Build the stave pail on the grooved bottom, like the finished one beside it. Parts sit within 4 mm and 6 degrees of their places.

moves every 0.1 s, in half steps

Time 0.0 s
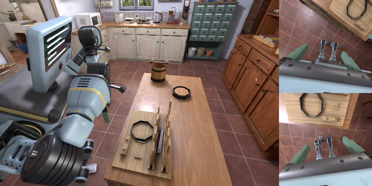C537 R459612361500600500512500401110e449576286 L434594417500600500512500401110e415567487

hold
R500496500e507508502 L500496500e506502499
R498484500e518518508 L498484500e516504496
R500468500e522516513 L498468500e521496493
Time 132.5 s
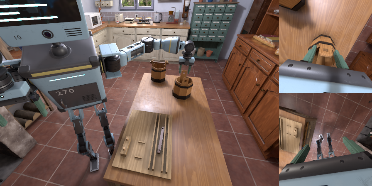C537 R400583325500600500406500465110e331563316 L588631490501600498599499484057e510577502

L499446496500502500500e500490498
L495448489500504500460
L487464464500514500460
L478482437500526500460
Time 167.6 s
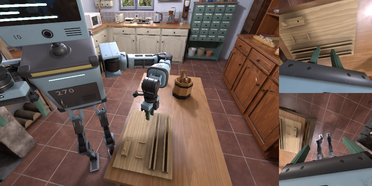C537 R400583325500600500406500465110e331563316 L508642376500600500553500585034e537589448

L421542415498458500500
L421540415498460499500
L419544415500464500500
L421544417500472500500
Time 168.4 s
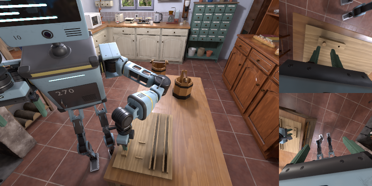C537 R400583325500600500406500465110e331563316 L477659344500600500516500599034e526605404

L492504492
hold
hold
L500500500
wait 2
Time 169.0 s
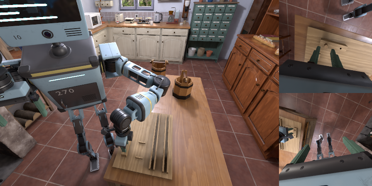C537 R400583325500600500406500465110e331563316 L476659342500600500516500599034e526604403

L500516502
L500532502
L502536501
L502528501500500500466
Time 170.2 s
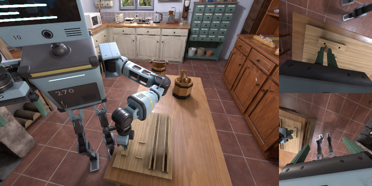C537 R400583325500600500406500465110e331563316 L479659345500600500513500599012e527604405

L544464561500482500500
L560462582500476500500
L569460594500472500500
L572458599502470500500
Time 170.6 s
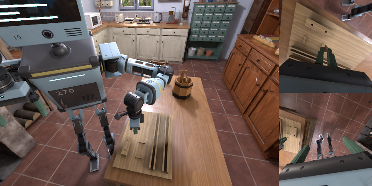C537 R400583325500600500406500465110e331563316 L492650364500600499494501600012e535598425

L575458603502470500500
L575458603502470501500
L573456601500470502500
L573456601500470500500
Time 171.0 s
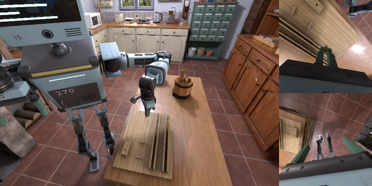C537 R400583325500600500406500465110e331563316 L507642383500600499474501597012e536587456

L573454601502468500500
L572454599502470500500e452458619
L573452601500470500500e440468614
L571452602500470500500e435474603
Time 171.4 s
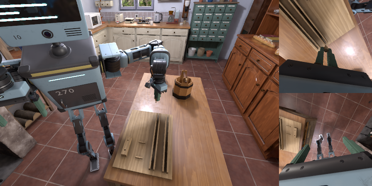C537 R400583325500600500406500465110e331563316 L525630408500600499450501586012e525577484

L571454604502470500500e434476589
L573458603502470500500e436482574
L573464603502470500500e441486560
L573466603502470500500e446486549
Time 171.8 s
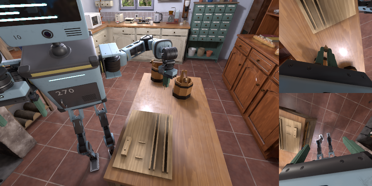C537 R400583325500600500406500465110e331563316 L541621431500600500431500573012e511573501

L576468605500470500500e455490536
L578468604500470500500e466494527
L578470604501468498500e474492519
L578472604501468498500e486492510
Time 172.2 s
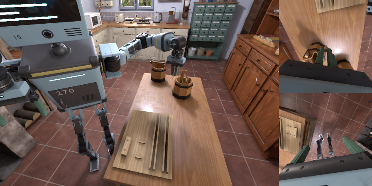C537 R400583325500600500406500465110e331563316 L558614454500600499416500554012e503571507

L578474604502470500500e496492501
L578476604502470500500e506490492
L580482606502470500500e515492486
L580488604501470498500e526494479
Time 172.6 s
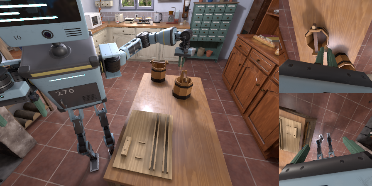C537 R400583325500600500406500465110e331563316 L575609478499600499406500533012e504569506

L576500598501470498500e532498473
L568514588504474499500e539504467
L549532562504482499500
L529546534502490500500
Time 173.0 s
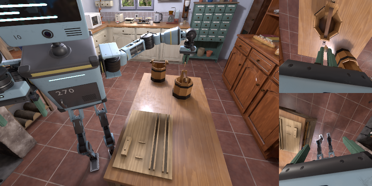C537 R400583325500600500406500465110e331563316 L587614495500600499401500517012e511570500

L516544513501496498500
L507534502501498498500
L500518500
L500508498
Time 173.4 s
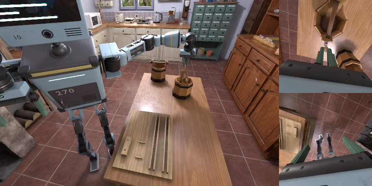C537 R400583325500600500406500465110e331563316 L589620496501600500401501515012e511572500

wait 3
L500500500
hold
hold
L500508498
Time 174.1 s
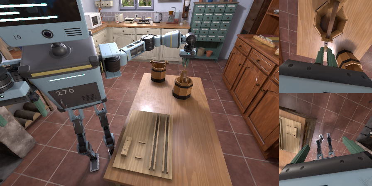C537 R400583325500600500406500465110e331563316 L589620496500600500401500515012e511573500

L499514496
L499512496
L498510499
L498510500
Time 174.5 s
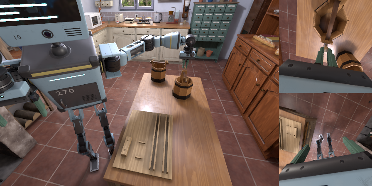C537 R400583325500600500406500465110e331563316 L588623495500600500401500515012e511573501

L500512500
L502518500
L500524500
L500522500
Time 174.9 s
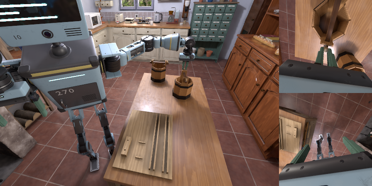C537 R400583325500600500406500465110e331563316 L588627495500600500401500515012e511575501

L500518500
hold
hold
hold
L500500500500500500522
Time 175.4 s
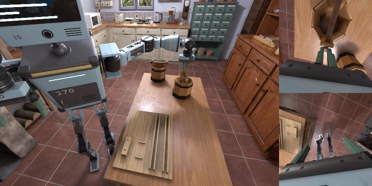C537 R400583325500600500406500465110e331563316 L588629495501600500401501515012e511575501

hold
hold
hold
L499488504
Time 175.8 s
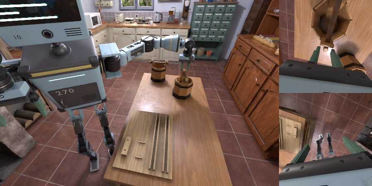C537 R400583325500600500406500465110e331563316 L588629495501600500401501515034e511575501

L500464508e501494498
L489434515e495482503
L470406520e479464514
L453394526e465458523
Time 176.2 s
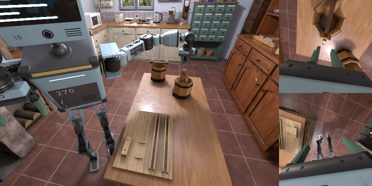C537 R401583325500600500406500465110e331563316 L586615498500600500401500515034e508571503

L443398527e453444524
L446420524e455446519
L462448514
L481472507
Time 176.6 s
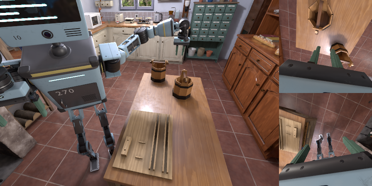C537 R400584325500600500406500465110e331563316 L575599503501600500401501515034e499561507

hold
L498498500
hold
hold
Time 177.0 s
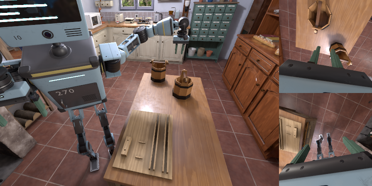C537 R400583325500600500406500465110e331563316 L574596503501600500401501516034e498560507

hold
hold
hold
hold
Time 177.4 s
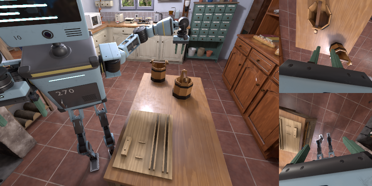C537 R400583325500600500406500465110e331563316 L574596503500600500401500516034e498560507

hold
hold
hold
hold
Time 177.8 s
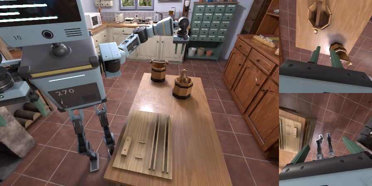C537 R400583325500600500406500465110e331563316 L574596503500600500401500516034e498560507

done
